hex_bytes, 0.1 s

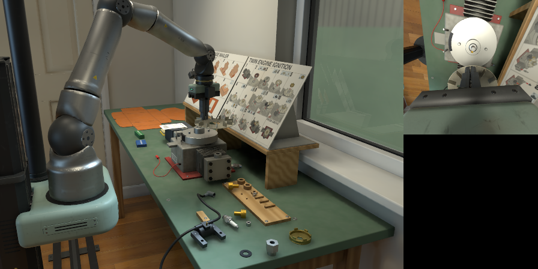R 8 328 1323, -1 100 0, 80 1 60, 2. Base. Camera 539, 0 29 96, 100 0 0

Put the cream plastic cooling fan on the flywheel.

93D8257E8800800800FFF800800800
